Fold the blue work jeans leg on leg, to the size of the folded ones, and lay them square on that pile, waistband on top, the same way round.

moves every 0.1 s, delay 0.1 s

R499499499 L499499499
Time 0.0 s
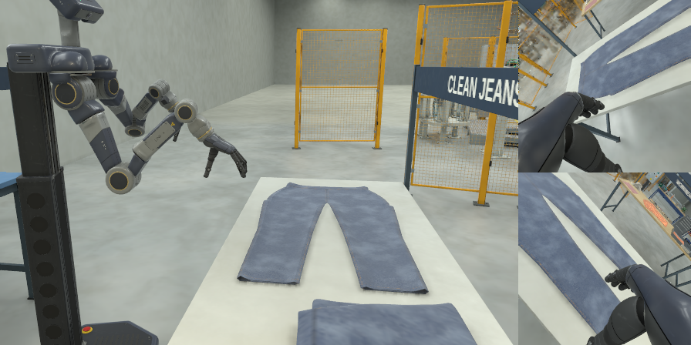C514 R473583585500600500599500514096t515488623i521606624m504606625r487607622l472604602e392584580 L428572698500600500401500487096t515512623i521394624m504394625r487393622l472396602e358564744

R501497494500505500500
R504493484500512500500 L499500500
R505490478500516500500
R506490477500517500500
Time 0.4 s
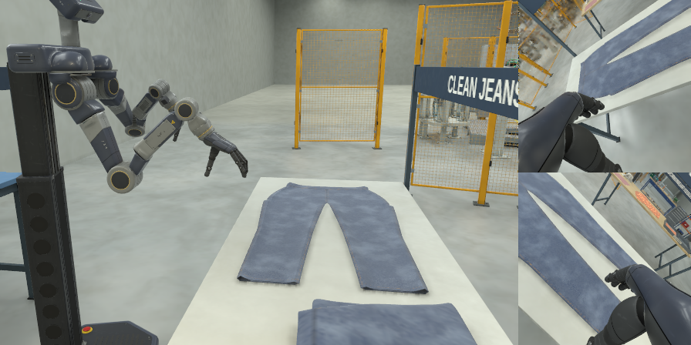C514 R475580579500600500600500498096t515488623i521606624m504606625r487607622l472604602e395583579 L428572698500600500401500487096t515512623i521394624m504394625r487393622l472396602e358564744

R506490477500517500500
R506490477500518499500
R506490477500518499500
R506490478500517500500
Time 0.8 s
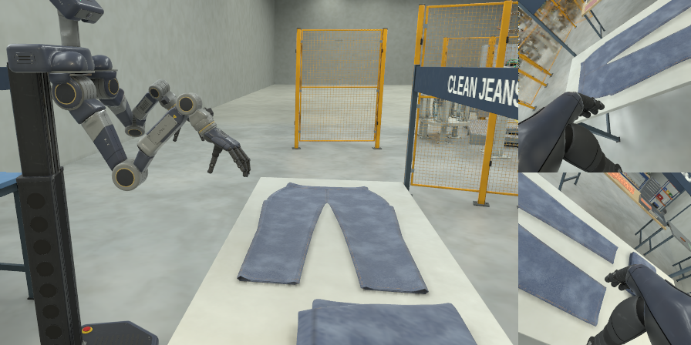C514 R478576569500600501596500471096t515488623i521606624m504606625r487607622l472604602e399580579 L428572698500600500401500487096t515512623i521394624m504394625r487393622l472396602e358564744

R506490478499517500500
R506490477499517500500
R505490477500517500500
R505490477500518500500
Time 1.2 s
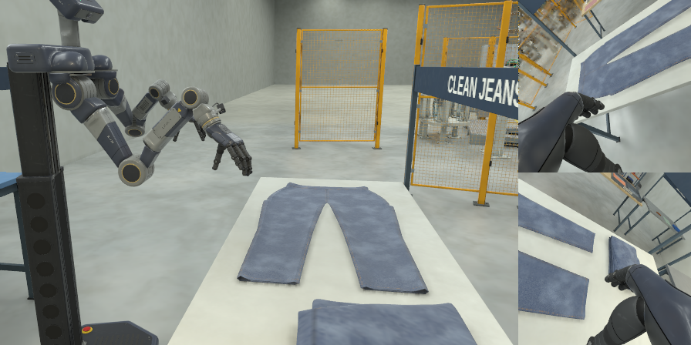C514 R481572559500600500585500447096t515488623i521606624m504606625r487607622l472604602e405576577 L428572698500600500401500487096t515512623i521394624m504394625r487393622l472396602e358564744

R506490478500518500500
R506490478500517500500
R506490478499517500500
R506490477499517500500
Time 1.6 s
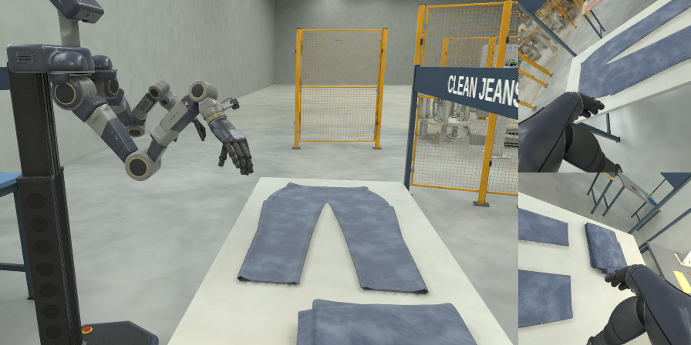C514 R484568549500600500567500426096t515488623i521606624m504606625r487607622l472604602e411571576 L428572698500600500401500487096t515512623i521394624m504394625r487393622l472396602e358564744

R504492483500512499500
R501496493500505499500
hold
hold
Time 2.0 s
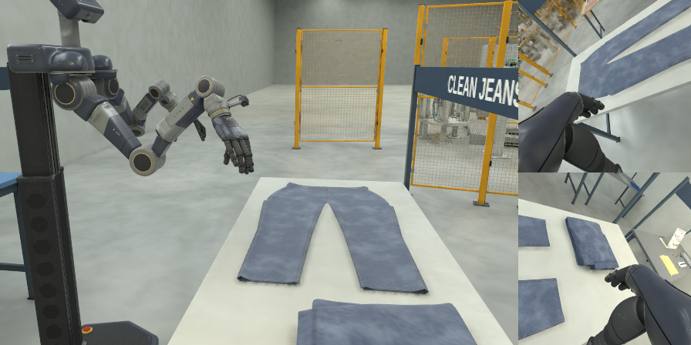C514 R485566544500600500559500419096t515488623i521606624m504606625r487607622l472604602e414568575 L428572698500600500401500487096t515512623i521394624m504394625r487393622l472396602e358564744

hold
hold
R498499500
hold
hold
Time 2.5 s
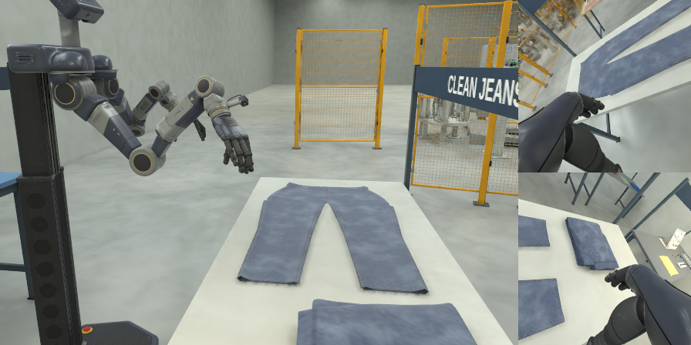C514 R485566545500600500559500419096t515488623i521606624m504606625r487607622l472604602e413568575 L428572698500600500401500487096t515512623i521394624m504394625r487393622l472396602e358564744

hold
B501500500
B505501498
B511502496
B517504495
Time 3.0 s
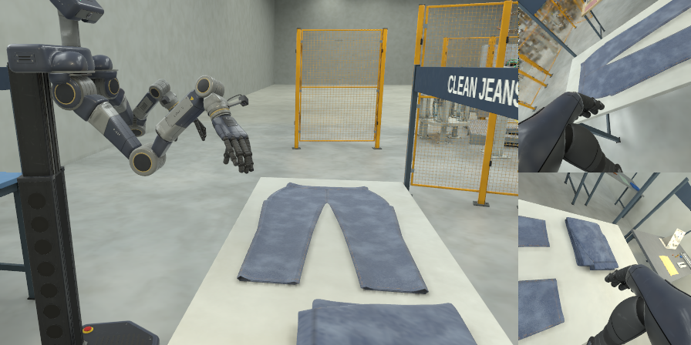C514 R486565544501600500558500419096t515488623i521606624m504606625r487607622l472604602e415568576 L430572698500600500401501487096t515512623i521394624m504394625r487393622l472396602e361564744

B522505493
B527506491
B532506490
B536507489
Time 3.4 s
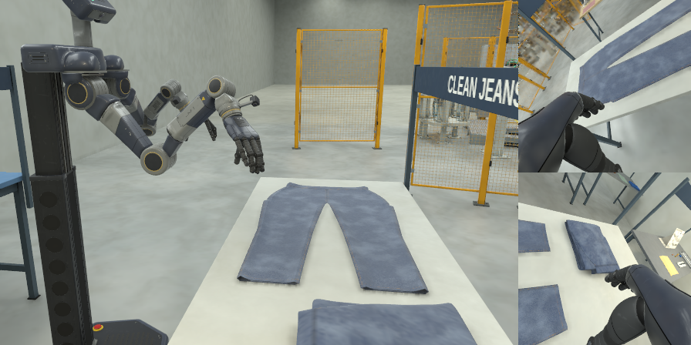C514 R496565545500600500556500417096t515488623i521606624m504606625r487607622l472604602e425568578 L444572699500600500401500490096t515512623i521394624m504394625r487393622l472396602e375564748

B540508487
B544509486
B548509485
B550510484
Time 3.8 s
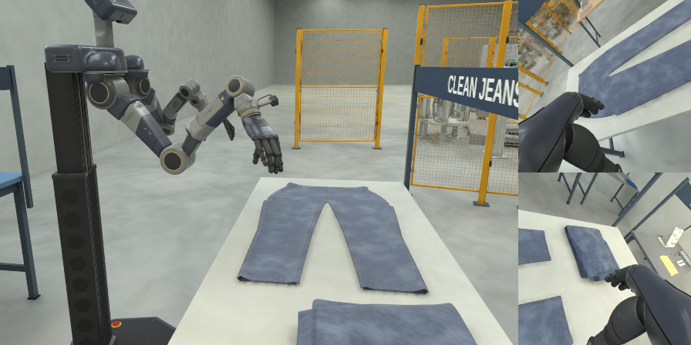C514 R510565544501600500553500415096t515488623i521606624m504606625r487607622l472604602e441568580 L465572701500600500400500494096t515512623i521394624m504394625r487393622l472396602e399564752

B552510483
B555511483
B557511483
B557511482
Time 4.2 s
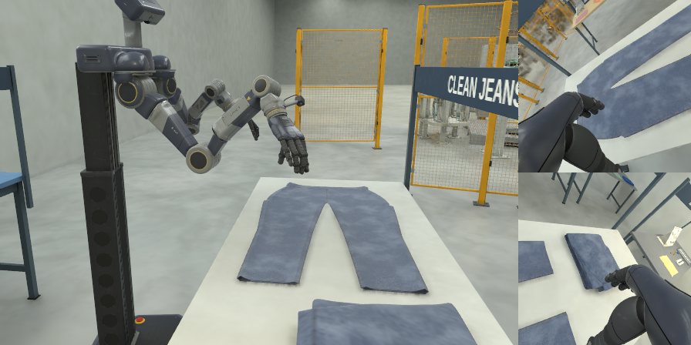C514 R529565542500600500548500412096t515488623i521606624m504606625r487607622l472604602e462568582 L492572701500600500400500499096t515512623i521394624m504394625r487393622l472396602e429564756

B557511482
B557511482
B556511482
B555511482
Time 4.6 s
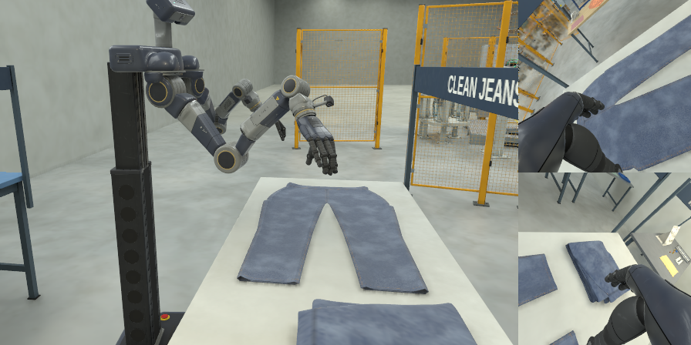C514 R548566540500600500543500410096t515488623i521606624m504606625r487607622l472604602e483568583 L520572700500600500400500505096t515512623i521394624m504394625r487393622l472396602e460564758

B554511483
B552510484
B549509484
B545509485
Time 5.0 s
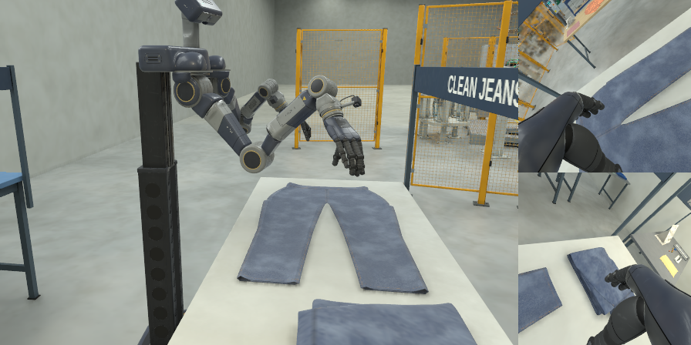C514 R566566536500600500538500408096t515488623i521606624m504606625r487607622l472604602e503568582 L546573698500600500401500510096t515512623i521394624m504394625r487393622l472396602e489564759

B542509487
B538508488
B533506489
B529505491
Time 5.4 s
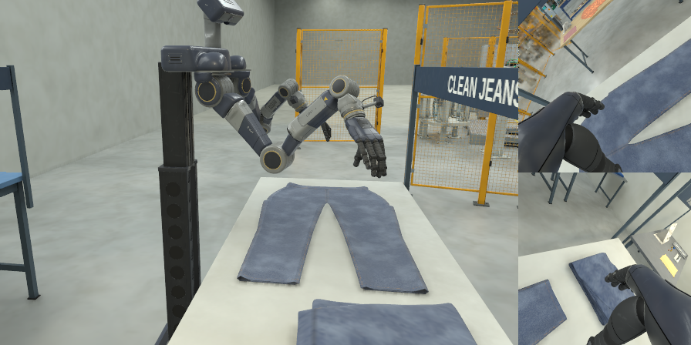C514 R578566533500600500535500406096t515488623i521606624m504606625r487607622l472604602e518568581 L565573696500600500401500514096t515512623i521394624m504394625r487393622l472396602e510564759

B524505493
B519504494
B513503495
B508502497
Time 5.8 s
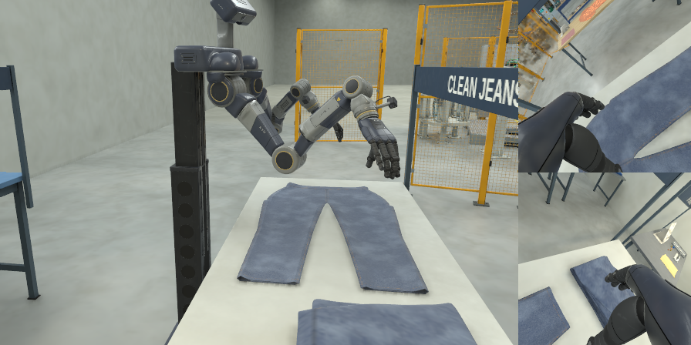C514 R585566531500600500533500406096t515488623i521606624m504606625r487607622l472604602e525568581 L575573694500600500401500516096t515512623i521394624m504394625r487393622l472396602e521564758

R497499500
hold
hold
hold
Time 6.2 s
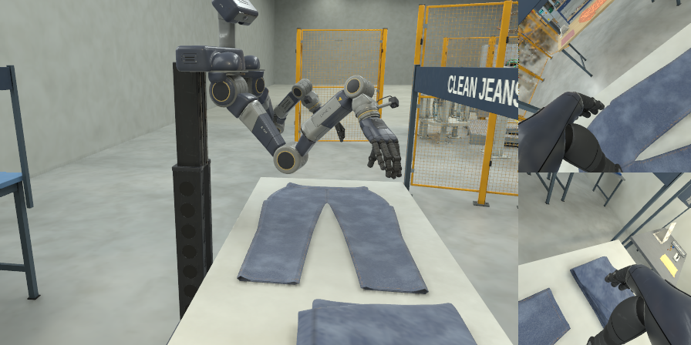C514 R585565531500600500533500406096t515488623i521606624m504606625r487607622l472604602e526568581 L575572694500600500401500516096t515512623i521394624m504394625r487393622l472396602e522564758

hold
hold
hold
hold
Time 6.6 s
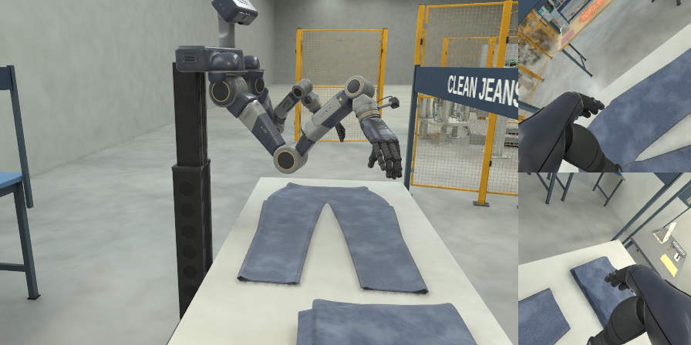C514 R585566531500600500533500406096t515488623i521606624m504606625r487607622l472604602e526568581 L575573694500600500401500516096t515512623i521394624m504394625r487393622l472396602e522564758

hold
R498501500 L499501500
R499506500e501506500 L499506500e501506500
R500512500e501512500 L499512500e502512500
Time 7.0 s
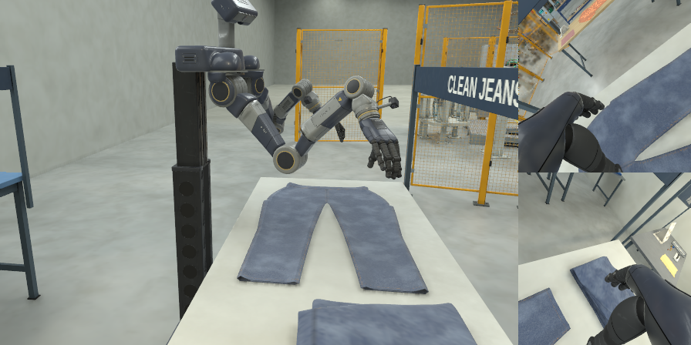C514 R585567531500600500533500406096t515488623i521606624m504606625r487607622l472604602e525569581 L575574694500600500401500516096t515512623i521394624m504394625r487393622l472396602e522565758

R499517500e501517500 L499517500e501518500
R499521500e499520500 L499521500e499521499
R499525500e498522501 L499525500e496523499
R498522500e499521501 L499522500e498521499
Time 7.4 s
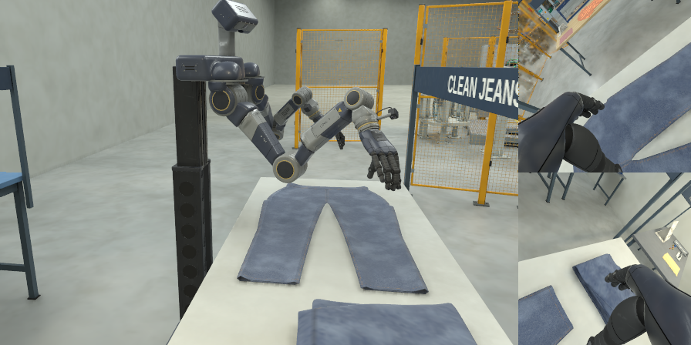C514 R585577531500600500533500406096t515488623i521606624m504606625r487607622l472604602e525578581 L575583694500600500401500516096t515512623i521394624m504394625r487393622l472396602e521574758

R498519501e500519500 L499519501e500520500
R499519501e501519500 L499519501e501519500
R499520500e501519500 L499520500e501520500
R499520500e501519500 L499520500e501520500
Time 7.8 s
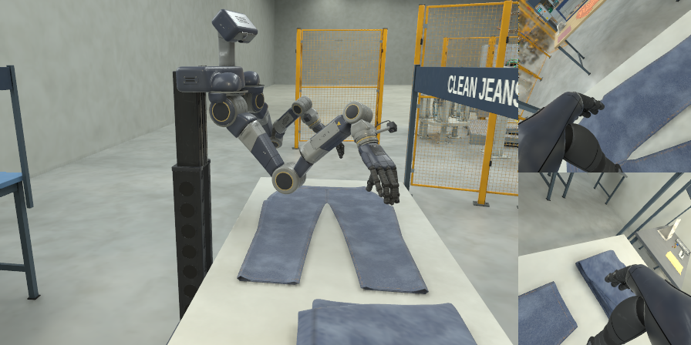C514 R585586531500600500533500406096t515488623i521606624m504606625r487607622l472604602e525587581 L575593694500600500401500516096t515512623i521394624m504394625r487393622l472396602e520583758

R499519500e501519500 L498520500e501520499
R499519500e501519500 L498519500e501520500
R499519500e501519500 L499519500e501520500
R499518500e501519499 L499518500e502519500
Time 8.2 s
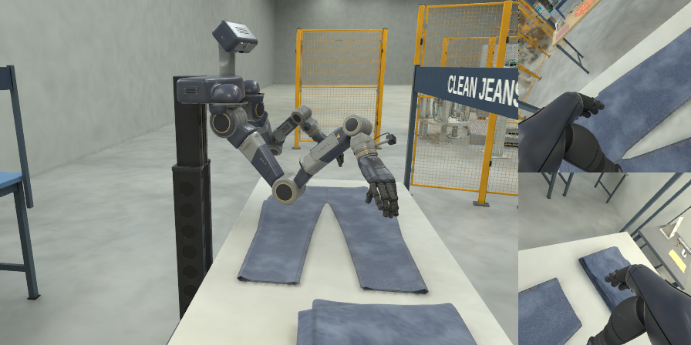C514 R585595531500600500533500406096t515488623i521606624m504606625r487607622l472604602e525596581 L575602694500600500401500516096t515512623i521394624m504394625r487393622l472396602e520592758

R499519500e501519499 L499519500e502520500
R499520500e501520500 L499520500e501520500
R499520500e501520500 L499520500e501520500
R499518500e501519500 L499518500e502519500
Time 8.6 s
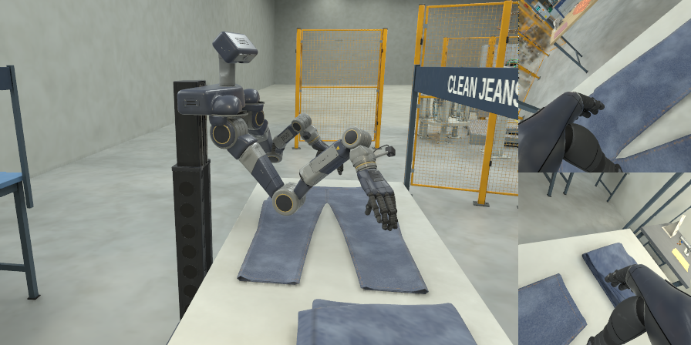C514 R585604531500600500533500406096t515488623i521606624m504606625r487607622l472604602e525605581 L575611694500600500401500516096t515512623i521394624m504394625r487393622l472396602e520601758

R499514500e502517499 L499514500e505517500
R499508500e503512498 L499509500e505512500
R498503500
hold
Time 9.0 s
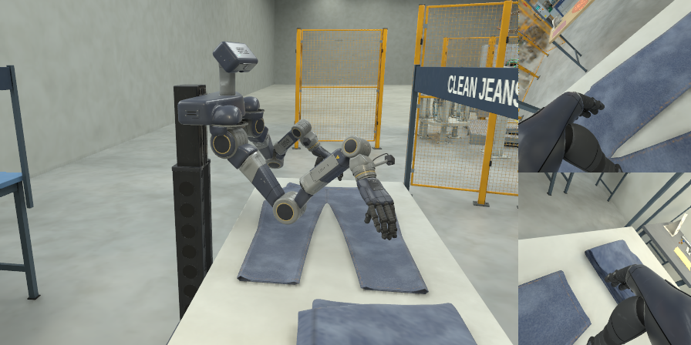C514 R585608531500600500533500406096t515488623i521606624m504606625r487607622l472604602e526611581 L575615694500600500401500516096t515512623i521394624m504394625r487393622l472396602e522607758

hold
hold
hold
R505504499500494500500t500505501i500496501m500495500r500495500l500497502 L511503510t500495501i500504501m500505500r500505500l500503502
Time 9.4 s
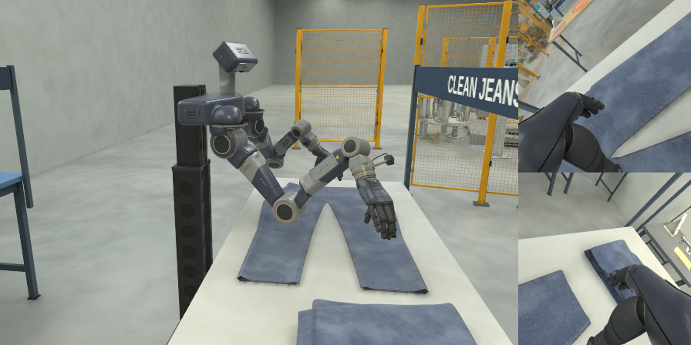C514 R585608531500600500533500406096t515488623i521606624m504606625r487607622l472604602e526611581 L575615694500600500401500516096t515512623i521394624m504394625r487393622l472396602e522606758

R510508498500489500500t500512501i500488501m500488500r500488500l500491505 L523506519t500489501i500512501m500512500r500512500l500509505
R511509498500487500500t500512501i500487501m500488500r500488500 L527507522t500488501i500513501m500512500r500512500
R511509498500487500500t500513500i500489500m500488500r500488500l501491504 L527506522t500487500i500511500m500512500r500512500l501509504
R511509497500487500500t500508500i500494500r500494500l501492503 L527506522i500506500r500506500l501508503
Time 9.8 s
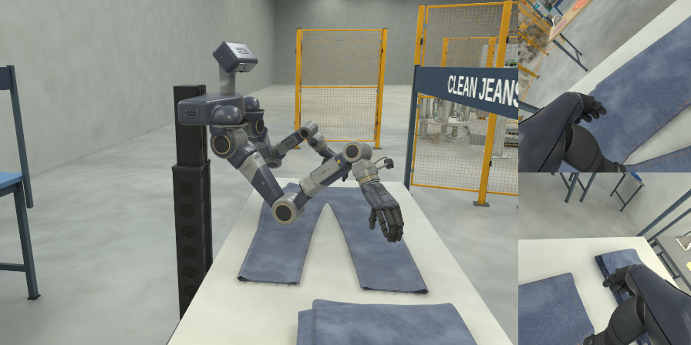C514 R590612530500600500550500413076t515502624i521592626m504593625r488593622l472595607e525611580 L587618703500600500401500516076t515499624i521408626m504407625r488407622l472405607e519606760

R511509497500487499500t500512500i500495500m500497500r500494500 L527506521t500488500i500506500m500504500r500506500e500495505
R511509497500487499500t500503500i500498500m500497500r500497500l500499500 L527506522t500496500i500502500m500503500r500503500l500501500
R511509497500487500500t500503500m500499500r500496500l500497500 L527506522t500495500i500502500m500502500r500505500l500503500
R511509497500487500500t501517498i500490499m500493499r500497500 L527506521t501481498i500510500m500507500r500503500
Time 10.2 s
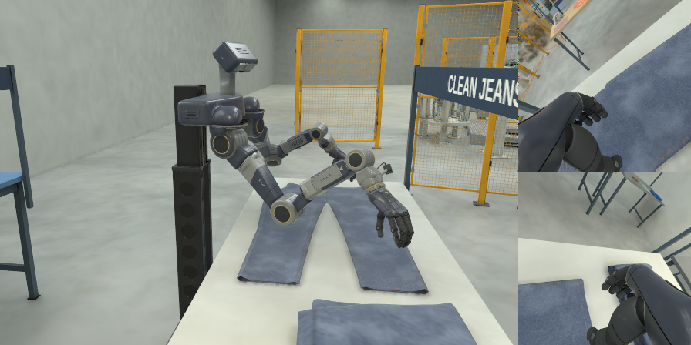C514 R596616528500600500566500425063t515510624i521587626m504588625r488587622l473589609e524611578 L600621712500600500401500516062t515490624i521413626m504412625r488413622l473411609e520604761

R510509498500487499500t500499500i500497500m500497500 L527506521t500501500i500502500m500503500
R510509498500487499500t500506500i500495500m500496500 L527506521
R511509497500488499500t499491500i500503500m500500501 L526506521
R511508497499488499500t500494500 L526506522e510491501
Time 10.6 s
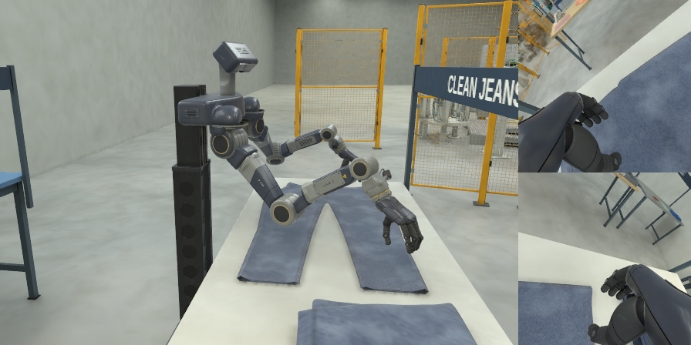C514 R601621527500600500580500440053t515515624i521582625m504584625r488585622l473587609e524610576 L612624721500600500401500516059t515489624i521416626m504416625r488415622l473413609e523602761

R511508497499487500500m500501500 L527506521e511490501
R511509497500487500500 L527506522
R511509498500487500500 L527506521
R511509497500487499500 L526506521
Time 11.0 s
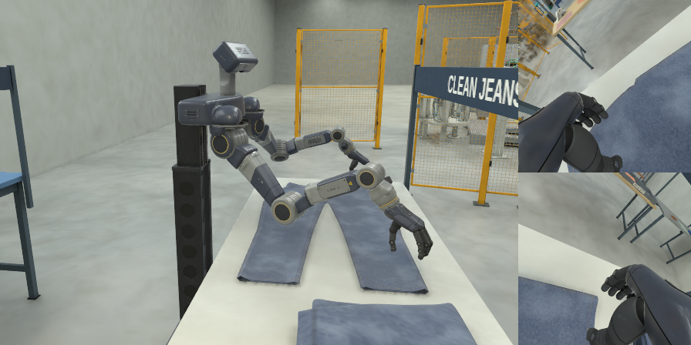C514 R606625526499600500590500457061t515509624i521584625m504585625r488585622l473587609e525608574 L625627731500600500401500516060t515491624i521415626m504415625r488415622l473413609e529598761

R511509497500487499500 L526506521
R510509497500487500500 L526506521
R510509497500488500500 L526506521
R510512497500489499500 L523511519
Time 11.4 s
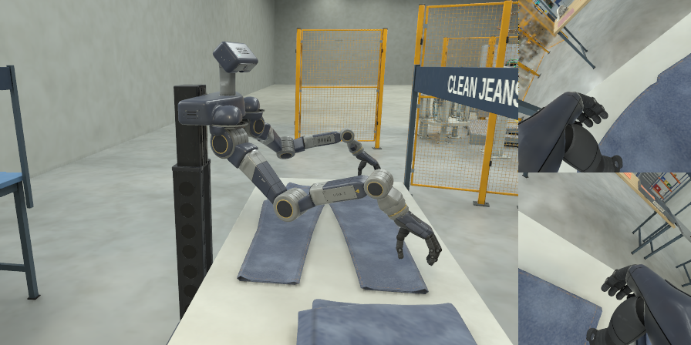C514 R612629524499600500597501476061t515509624i521584625m504585625r488585622l473587609e527603570 L637630740500600500401500516060t515491624i521415626m504415625r488415622l473413609e536593758

R509518498500491499500 L518517515
R506527499 L513525510
R504531499500499500500 L509529507e508502490
R502520500 L503519504
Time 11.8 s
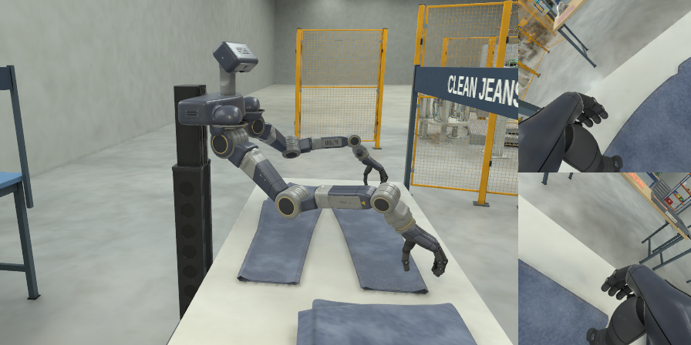C514 R615640524499600500599501484061t515509624i521584625m504585625r488585622l473587609e527602569 L644641745500600500401500516060t515491624i521415626m504415625r488415622l473413609e541593753

R500505500 L500505501
hold
L498499500
hold
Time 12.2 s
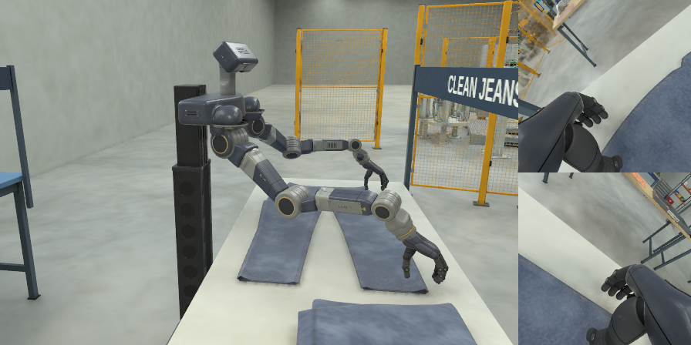C514 R616642524500600500599500484061t515509624i521584625m504585625r488585622l473587609e527602569 L644642746500600501401500516060t515491624i521415626m504415625r488415622l473413609e541593753

hold
hold
L498499499499500500500
hold
hold
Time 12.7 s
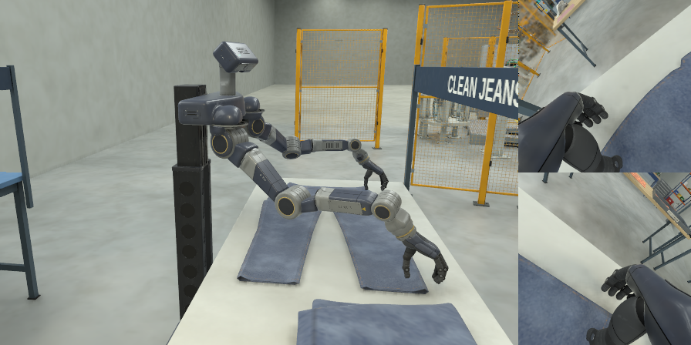C514 R616642524500600500599500484061t515509624i521584625m504585625r488585622l473587609e527602569 L644642746500600500401500516060t515491624i521415626m504415625r488415622l473413609e541594753

hold
R499504500 L499503500
R499508500 L499507500
R498510500 L499509499
R498509500 L499508499
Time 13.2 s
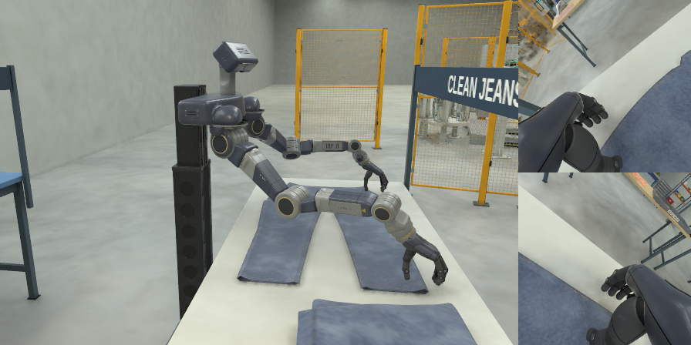C514 R616644524500600500599500484061t515509624i521584625m504585625r488585622l473587609e527602569 L644644746500600500401500516060t515491624i521415626m504415625r488415622l473413609e541595752

R499505500500500499500
L499500500
hold
hold
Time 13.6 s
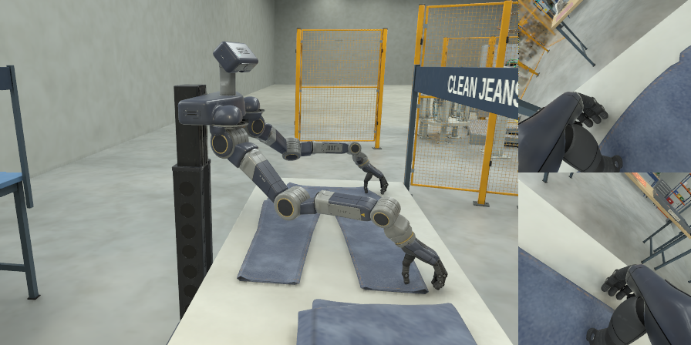C514 R616646524500600500599500484061t515509624i521584625m504585625r488585622l473587609e527603570 L644646746500600500401500516060t515491624i521415626m504415625r488415622l473413609e541595752

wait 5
R498500500 L499500500
R498501500 L499501500
R499502500 L498502499
R499503500 L498503499
R499503500 L499503500
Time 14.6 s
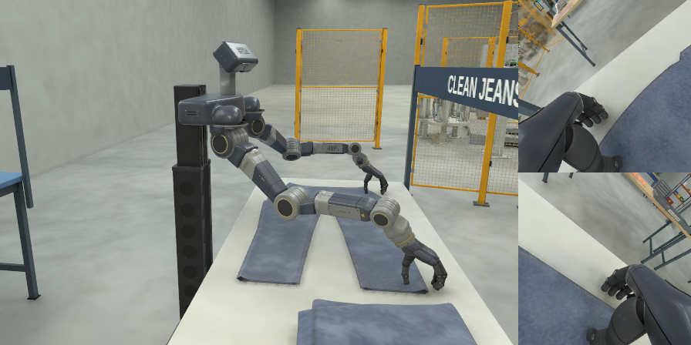C514 R616647523500600500599500484061t515509624i521584625m504585625r488585622l473587609e526603570 L644647745500600500401500516060t515491624i521415626m504415625r488415622l473413609e541595752

L499503500
R499503501
Rt499501500
L498504500
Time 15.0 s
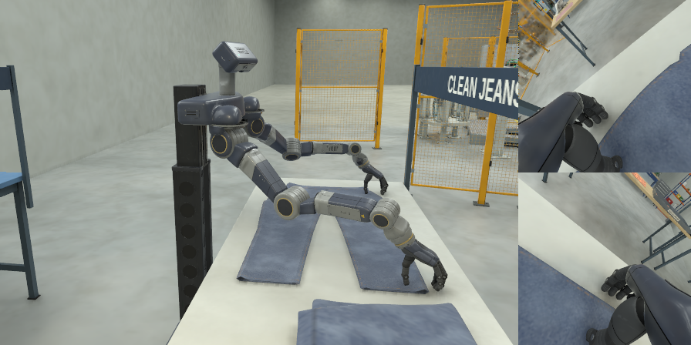C514 R616648523500600500599500484061t515509624i521584625m504585625r488585622l473587609e527603570 L644647746500600500401500516060t515491624i521415626m504415625r488415622l473413609e541595751

R498504500
hold
hold
L499503499
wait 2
Rt499505500i500495500m500496500r500496500l500495500 L498503500t500496500i500504500m500504500r500504500l500505500
R498504501t500506500m500495500r500495500l500494500 L497503500t500495500m500505500r500505500l500506500
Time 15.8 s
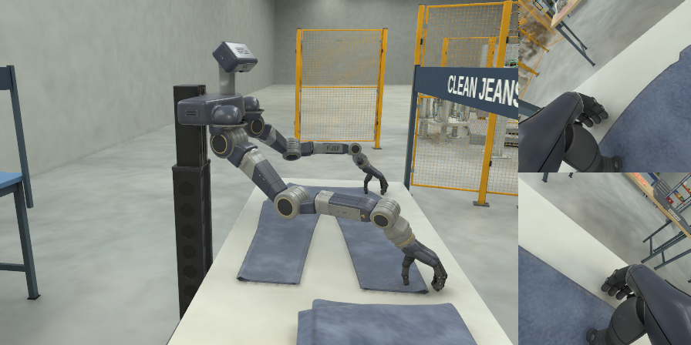C514 R616648523500600500599500484060t515509624i521583625m504584625r488584622l473585609e527602569 L644647745500600500401500516060t515491624i521416626m504416625r488416622l473415609e541595751

R496503501i500495500m500495500r500495500l500495500 L496503500i500504500m500505500r500505500l500505500
R496503501i500495500m500495500r500495500l500494500 L496503500t500495500i500505500m500505500r500505500l500506500
R496504501t500505500i500495500m500495500r500495500l500494500 L496503501t500495500i500505500m500505500r500505500l500506500
R496504501t500505500i500495500m500495500r500495500l500494500 L496503501i500505500m500505500r500505500l500506500
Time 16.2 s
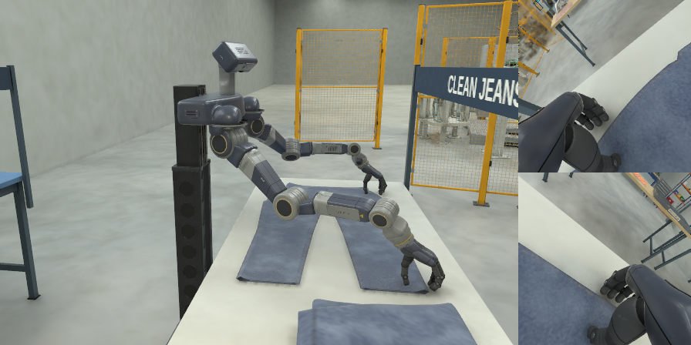C514 R614648524500600500599500484049t515513624i521576625m504577625r488577622l473577609e526604570 L643647746500600500401500516049t514487624i521422626m504423625r488422622l473423609e540596752

R496504501t500505500i500495500m500495500r500495500l500495500 L495503501t501495500i500506500m500505500r500505500l500505500
R495504501t500505500i500496500m500495500r500495500l500495500 L495503500i500506500m500505500r500505500l500505500
R495504501t500505500i500496500m500495500r500495500l500495500 L496503500t500496501i500506500m500505500r500505500l500505500
R496504501t500504500i500496500m500495500r500495500l500495500 L496503500t500496501i500506500m500505500r500505500l500505500
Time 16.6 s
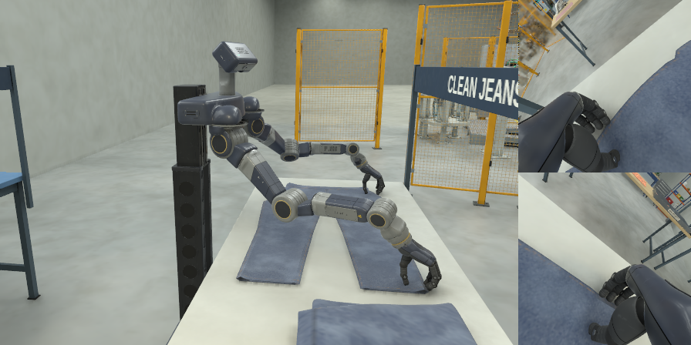C514 R613647524500600500599500484038t515518624i521571625m504571625r488571622l473571609e525605570 L642647746500600500401500516037t515482624i521430626m504429625r488429622l473429609e539597753

R496504501t500504500i500496500m500495500r500495500l500495500 L496503500t500496500i500506500m500505500r500505500l500505500
R495504501t500504500i500496500m500495500r500495500l500495500 L495504501t500495500i500506500m500505500r500505500l500505500
R495504501t500504500i500495500m500495500r500495500l500495500 L495504501t501495500i500506500m500505500r500505500l500505500
R496504501t500504501i500495500m500495500r500495500l500495500 L495504501t500495500i500506500m500505500r500505500l500505500
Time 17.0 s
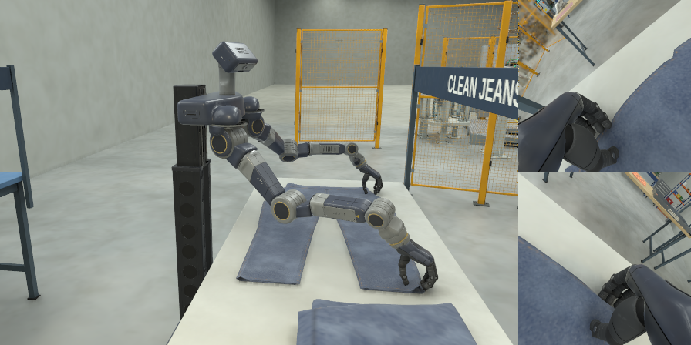C514 R612648524501600500599499484028t515522624i521566625m504565625r488565622l472564609e524606571 L641647746500600500401500516025t515477624i521437626m504436625r488435622l472436609e538597754

R496505501t500504501i500495500m500495500r500495500l500495500 L496504500t500495500i500507500m500505500r500505500l500505500
R495505501t500504500i500495500m500495500r500495500l500495500 L496504500t500495500i500507500m500505500r500505500l500505500
R495505501t500505500i500495500m500495500r500495500l500495500 L495504500t500495500i500507499m500505500r500505500l500505500
R496505501t500505500i500495500m500495500r500495500l500495500 L495504500t500494500i500508499m500505500r500505500l500505500
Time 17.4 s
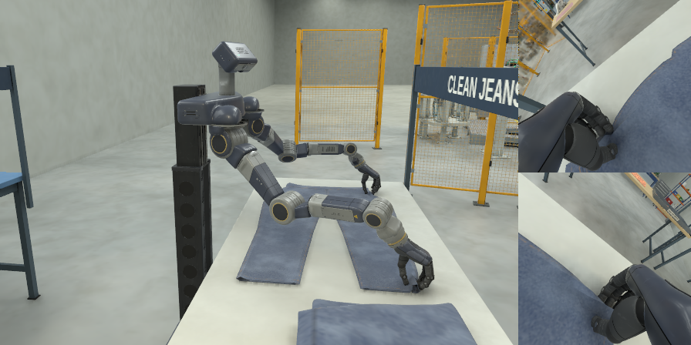C514 R611647524501600500599499484017t516527624i521560626m504559626r488559622l472558609e523607571 L639647746500600500401500516014t515472624i521444626m504442626r488441622l472442609e536598754

R495505501i500494500m500494500r500494500l500495500 L496505501t500494500i500507499m500506500r500505500l500505500
R495505501t499505500i500494500m500494500r500494500l500495500 L496505501t501494500i500507499m500506500r500505500l500505500
R496505501t499505500i500494500m500494500r500494500l501495500 L495505501t501499500i500507498m500506499r500505500l501505500
R496505501t499505500i500493499m500494499r500494500l501496500 L495505501i499505499m500507499r500505500l501504500
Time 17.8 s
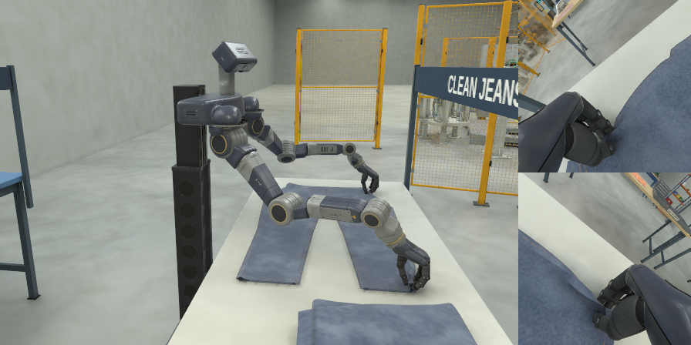C514 R609647524501600500599499484006t515533624i521554626m504552626r488552622l472552609e522609572 L638647746501600500401501516004t514467625i522448626m504448626r488447622l472448609e535599755

R495505501t500505500i500493498m500494499 L495504501t501491498i499507498m500503499r500506500
Rt500506500i500493498 Lt503475491i498515494m500506496
Rt500509498i499493498 L497505501t505461481i497523489m501510494
Rt502526489i498484493m501491495 Lt506457476i496526487m501513493
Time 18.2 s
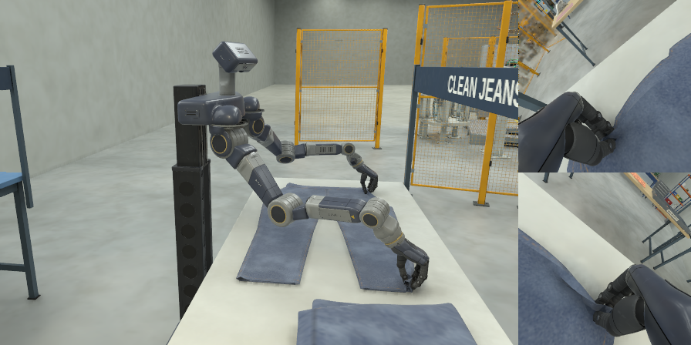C514 R609647524501600500599499484002t515534625i522552626m504550627r488548622l473549609e522609572 L638647747501600500401501516001t515465624i523450625m504449626r488453622l473451609e534599755

Rt505541478i497475488m501486492 Lt506457476
Rt506545474i496473486m501485491 Lt506457476i496526486m500514492
R498506501m501485491 L498504500
hold
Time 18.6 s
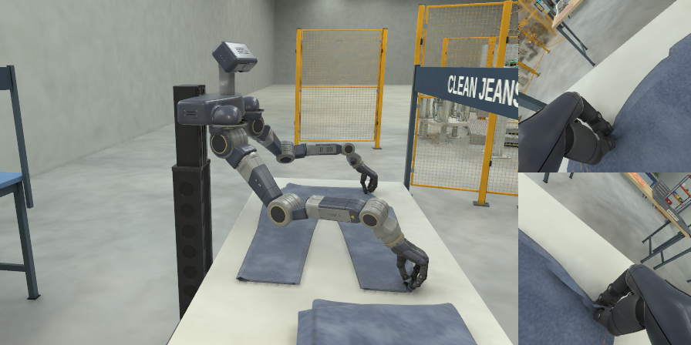C514 R609647524501600500599499484000t516536625i522551626m505549626r488548622l473549609e522609572 L637647746501600500401501516000t515464624i521449626m502449626r488453622l473451609e534599755

Lt507457475m503514492
Ri496472485
hold
R497504501 L498503501501499501500m503515492
R495496501 L496495501
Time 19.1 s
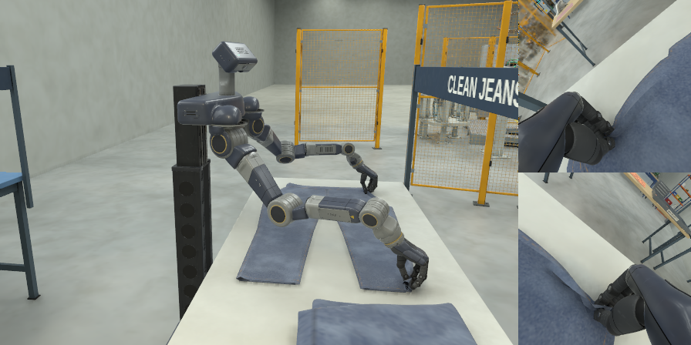C514 R609647525501600500599499484000t516536624i522551626m503549626r488548622l473549609e522609572 L637647746500600500401500516000t515463624i521449626m503449626r488453622l473451609e534599755

R494486501500500502500 L494486501i496528485
R492478501 L493479501
R491475501 L492477502
R490477501 L492477502
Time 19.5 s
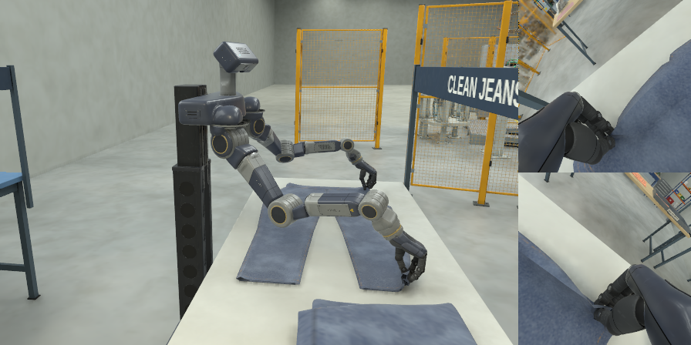C514 R606640525499600500599501484000t516537624i522551626m503549626r488548622l473549609e521610572 L635640747500600500401500515000t515463624i522449626m504449626r488453622l473451609e532598758

R491477500 L492478501
R490478500 L492479501
R488478500 L491479502
R486479501500500498500 L488479503500500499500e494494509
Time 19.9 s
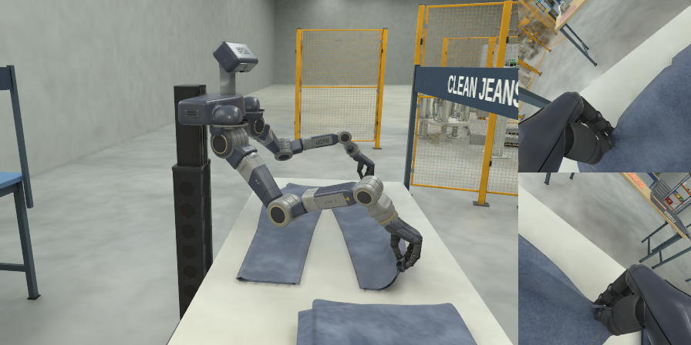C514 R602630526499600500599501484000t516537624i522551626m503549626r488548622l473549609e521610571 L632631747500600500401500515000t515463624i522449626m504449626r488453622l473451609e531597760

R485480501500500497500 L486480503500500498500
R484480501500500498500 L486481503500500497500
R484481501500500498500 L486482503499500497500
R483482502500500498500 L485483503499500498500
